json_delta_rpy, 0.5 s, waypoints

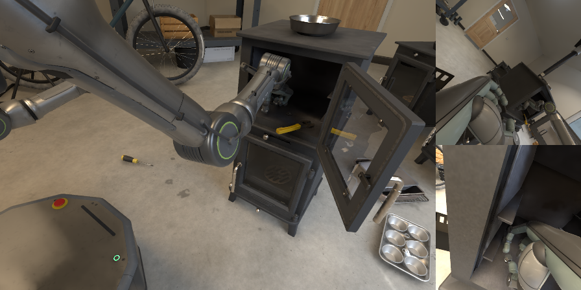R 812 -265 511, 9 21 -97, 100 -2 9, 2, tips 8 40 128, 33 68 130, 8 53 82, -12 49 74, -26 49 67. L 581 72 602, 0 -100 0, -100 0 1, 19, tips 20 -30 128, 20 -82 130, 7 -51 88, -12 -48 78, -26 -47 71. Camera 55 -580 921, 66 46 -59, 59 -81 3

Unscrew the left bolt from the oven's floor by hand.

{"right": {"position": {"x": -0.2, "y": 0.1, "z": 0.4}, "rotation": {"roll": 0.0, "pitch": -0.1, "yaw": 0.0}, "grip": 0.04, "thumb": {"thumb_x": 13.4, "thumb_y": -0.7, "thumb_z": -1.0}, "index": {"index_x": -12.1, "index_y": 0.8, "index_z": -0.9}, "middle": {"middle_x": -0.1, "middle_y": 0.1, "middle_z": -0.6}, "ring": {"ring_x": -0.1, "ring_y": 0.0, "ring_z": 0.0}, "little": {"little_x": 0.4, "little_y": 0.0, "little_z": 0.2}}, "left": {"position": {"x": -0.2, "y": 0.0, "z": 0.1}, "thumb": {"thumb_x": -0.1, "thumb_y": 0.1, "thumb_z": 0.0}, "index": {"index_x": -0.3, "index_y": 0.2, "index_z": -0.2}, "middle": {"middle_x": 0.0, "middle_y": 0.0, "middle_z": -0.3}, "ring": {"ring_x": -0.1, "ring_y": 0.2, "ring_z": -0.7}, "little": {"little_x": 0.2, "little_y": 0.1, "little_z": -0.7}}}
